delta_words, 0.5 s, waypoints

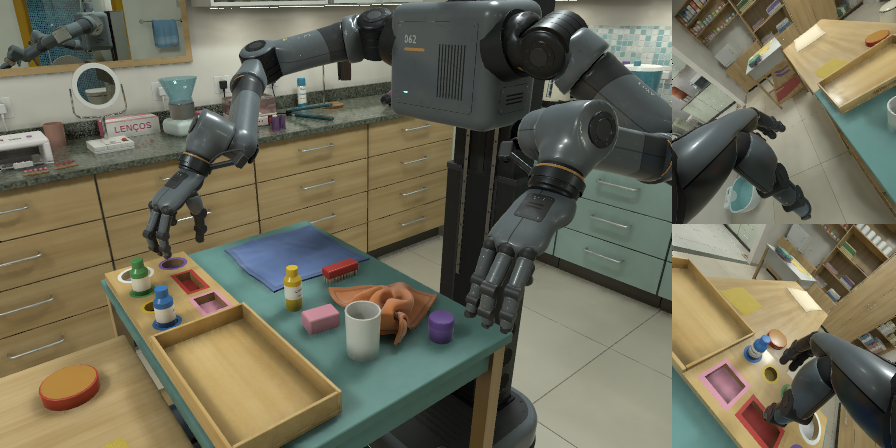R -304 408 887, -2 100 -1, -62 -2 -78, 65, tips 17 6 124, 27 87 125, 6 87 125, -13 40 66. L 208 340 565, -1 100 1, 71 0 70, 96, tips 17 13 122, 29 -106 123, 6 -107 125, -18 -107 121. Base. Camera 544, -1 39 92, 100 2 0

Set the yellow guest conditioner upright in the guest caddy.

R right 202 down 10 near 21 tipaway 1 close 1t500501500i500499500m500500500r500500500 L right 0 B500500500
